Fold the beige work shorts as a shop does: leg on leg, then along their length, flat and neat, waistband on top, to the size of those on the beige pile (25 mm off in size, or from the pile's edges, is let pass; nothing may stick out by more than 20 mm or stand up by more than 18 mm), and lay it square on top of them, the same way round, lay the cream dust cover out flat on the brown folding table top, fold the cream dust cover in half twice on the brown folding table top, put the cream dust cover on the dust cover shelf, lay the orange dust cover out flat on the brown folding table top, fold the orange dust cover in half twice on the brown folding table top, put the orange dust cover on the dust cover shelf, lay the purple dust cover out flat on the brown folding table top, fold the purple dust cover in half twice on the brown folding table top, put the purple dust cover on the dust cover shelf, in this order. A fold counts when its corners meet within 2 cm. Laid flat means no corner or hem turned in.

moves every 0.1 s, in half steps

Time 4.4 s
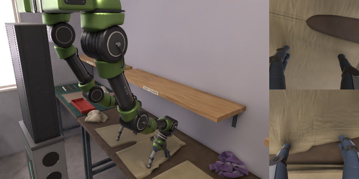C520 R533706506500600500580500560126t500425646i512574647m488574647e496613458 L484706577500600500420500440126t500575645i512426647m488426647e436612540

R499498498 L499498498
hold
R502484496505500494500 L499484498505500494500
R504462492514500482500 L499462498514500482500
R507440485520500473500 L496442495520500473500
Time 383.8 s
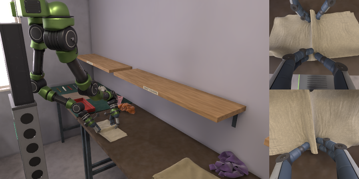C520 R459708614494600499443498582019t500480644i512512645m488519645e426611558 L431707594543583534548510413008t500510642i512490644m488478646e323622609

R501500494t500503499i500497499m500494499 L499502496
Rt500503500i500497500
Rt500502500m500496500 Lt500499500i500501500m500507499
Rt500502500i500498500m500496500 Lm500506499
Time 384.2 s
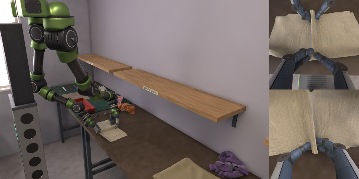C520 R459708614494600499443498582012t500483643i512509645m488515645e426611558 L431707594543584534548510413005t500509643i512491644m488483645e323622609

Rt500502500i500497500
Rt500503500m500497500 Lt500499500i500501500m500505499
Ri500497500m500497500 Lm500505499
Rt500503499i500497499 Lt500498500i500502500
Rt500507498i500493498m500494499 Lt500495498i500504499m500508498
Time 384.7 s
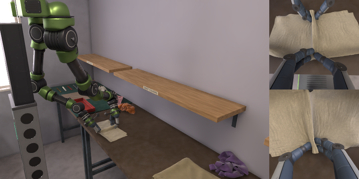C520 R459708614494600499443498582007t500486643i512507645m488511645e425611558 L431707594543584533548510413002t500508643i512492644m488486645e323622609

Rt500508497m500494498 Lt500494497i500505498
Ri500493498m500494498 Lt500494498m500508498
R500498497t500506498m500495499 Li500503499
R500486497503500500500 L499488498499498498500
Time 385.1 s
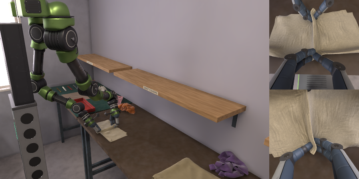C520 R459708614494600499443498582000t500489642i512504644m488506644e426611558 L431707594543584533548510413000t500504642i512495644m488489644e323622609

R500470497504500502500i500494498 L499470498499494498500m500506499
R499452498505500504500t500506498m500497499 L499452498496490498500i500503499
R498444497506500505500t500506498i500494498m500497499 L499444498496488498500t500499500i500502500m500501500
R498454497 L499452498t500498500i500503500m500501500
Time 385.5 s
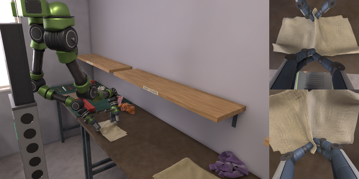C520 R459701613492600501444495582000t500490643i512504644m488505644e424614553 L431701594543584534552507415000t500504642i512495644m488493644e321621610

R498472497504500502500t500506498i500493498m500497499 L499470498499494498500t500503504i500499503m500499503
Li500500502
R499494498 Lt500500503i500502502m500501502
Rt500507497i500493497m500497499 Lt500497501i500504500m500504500
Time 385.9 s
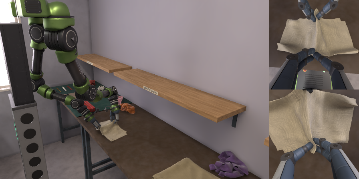C520 R459699613492600503444493582000t500490643i512503645m488504644e423615550 L431698594542584534554507416000t500506646i512495647m488493647e319621610

Lt500499499i500501499m500502499
Lt500496498i500503498m500504499
Lt500488494i500510495m500509496
L500500497t500486494i500511496m500510496
Lt500488494i500511496
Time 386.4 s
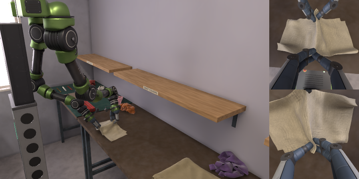C520 R459699613492600503443493582000t500490643i512503645m488504644e423615550 L431698594542584534554507416000t500502644i512497646m488496646e319621610

Lt500495497i500505498m500505498
L500500497t500489494i500510495m500509496
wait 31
R502500499494498509500 L503500500495498506500t500489495
R502500499489498515500 L508502504488498511500t500497497i500502498m500501498
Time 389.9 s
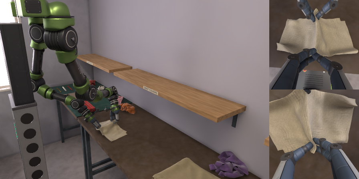C520 R459699613491600502443493582000t500490643i512503645m488504644e424615550 L431698594542584534554507416000t500502644i512497646m488497646e320621610

R503500500484498522500 L514502505483496517500t500517501i500483501m500485501
R503500500483498525500m500497499 L515502507480498520500t500532502i500469501m500471502
R503498500482498526500 L516502505480498520500t500529502i500472501m500474502
R502498499483498525500 L514502505480498517500t500523500i500478500m500477500
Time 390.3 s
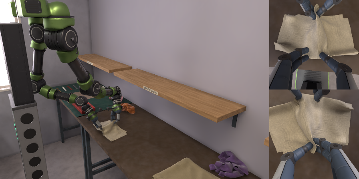C520 R459699614479597493443493582000t500490643i512503645m488504644e429609559 L433699595533591526555504416037t500528646i512474647m488474648e323622606

R499496498489498518500 L510502503485498513500t500511499
hold
R498498497496500505500
hold
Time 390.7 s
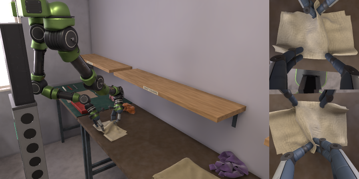C520 R459699614471595488443493582000t500490643i512503645m488504644e433604565 L434700596527594520555502417059t500539645i512463647m488462647e326623604

hold
hold
hold
hold
hold
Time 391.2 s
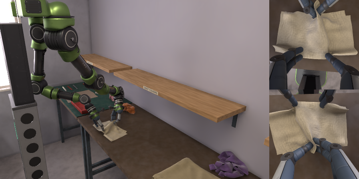C520 R459699614471595487443493582000t500490643i512503645m488504644e434603566 L435700595527594520555502417059t500539645i512463647m488462647e327623604

R500480500508500494500 L494494495504500495500
R500464497515502489500 L489490491506500491500
R499450496519502486500 L483486487509500489500
R498444494521502485500 L481484484509500486500
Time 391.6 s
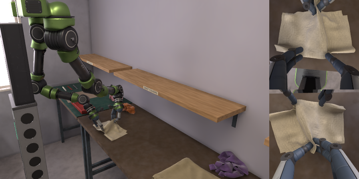C520 R459695614475596493444491582000t500490643i512503645m488504644e430609558 L434698595530593522556502417060t500539645i512463647m488462647e324622605

R498442497521502485500 L481484484509500486500
R499444498519502486500 L483484487509500486500
R499460498515502489500 L489488491
R500476497
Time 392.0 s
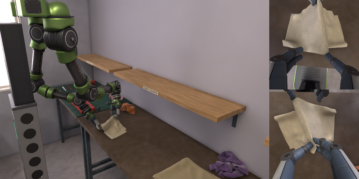C520 R459687614482598504443487581000t500490643i512503645m488504644e425616548 L431696593537589527556502417060t500539645i512463647m488462647e320621608

hold
hold
hold
R499498498
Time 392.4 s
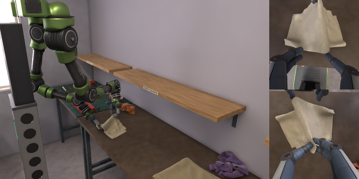C520 R460686614483598505444486581000t500490643i512503645m488504644e424616547 L431696593538589527556502417060t500539645i512463647m488462647e319621609

L502500496503500500500t500496500i500504500m500504500
L517500490507500507500t500497500i500502500m500502500
L538500480515500514500t500493499i500506499m500506499
L553500474522500521500t500499500i500502500m500501500
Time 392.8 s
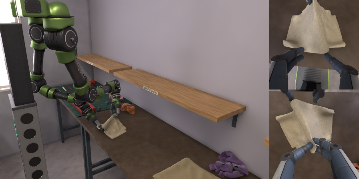C520 R459686614483598505444486581000t500490643i512503645m488504644e424616547 L434696591534589531555508417051t500534645i512467646m488466646e323622609

L559502472524498522500t500494499i500506499m500505499
L548508480517498517500t500500501i500500501m500501500
L531518492i500499500
L517528500
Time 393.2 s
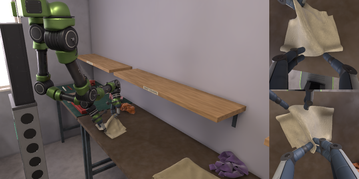C520 R460686614483598505444486581000t500490643i512503645m488504644e424616547 L441698589526588539555520419049t500533646i512468647m488467646e336625607

L511532505t500501500
L509536506
L509534506
L507524503
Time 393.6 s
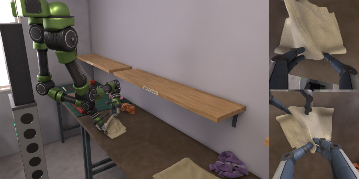C520 R459686614483598505444486581000t500490643i512503645m488504644e424616547 L443703590526588540555521419050t500534646i512467647m488467646e339625605

hold
hold
hold
hold
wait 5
